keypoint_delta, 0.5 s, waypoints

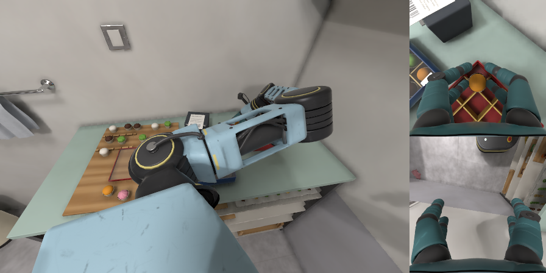R 474 315 -124, 0 100 0, -35 0 94, 112, tips 19 -66 131, 19 66 131, -19 66 131, -19 -66 131. L 160 470 595, -42 84 35, 64 0 77, 20, tips 19 19 129, 19 -17 129, -19 -24 131, -19 23 131. Base. Head 70 44. Camera 559, 0 70 72, 100 0 0

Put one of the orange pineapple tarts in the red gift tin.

R500500500 L490537509497501496503501503i500500500m500507498r500493498 B500500500 E499500
